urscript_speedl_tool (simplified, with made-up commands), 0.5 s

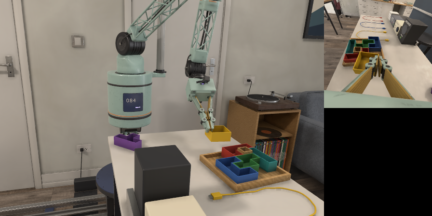R 205 336 958, 10 61 -79, -99 -1 -14, 1. Camera 455, 1 26 96, 100 -3 0

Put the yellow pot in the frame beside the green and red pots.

speedl(in_tool([0.088, 0.050, 0.148, 0.29, 0.01, -0.21]), a=5)
rq_move(255)
